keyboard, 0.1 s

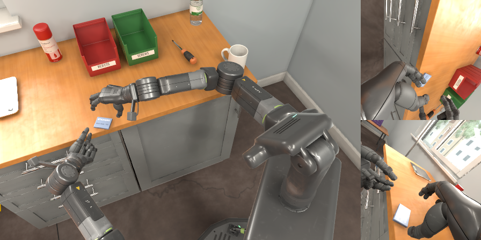R -292 814 641, -37 92 12, -91 -39 15, 76, tips 15 1 124, 24 92 126, 6 93 125, -10 40 67, -22 39 60. L -352 829 551, 25 -9 96, 26 -95 -16, 24, tips 15 -28 125, 24 -66 126, 6 -66 126, -10 -40 66, -21 -39 60. Camera 902, -2 81 59, 100 3 0

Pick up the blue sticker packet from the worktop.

R> a1 f1 w1 k1 l2 x1 thumb 0 1 -1
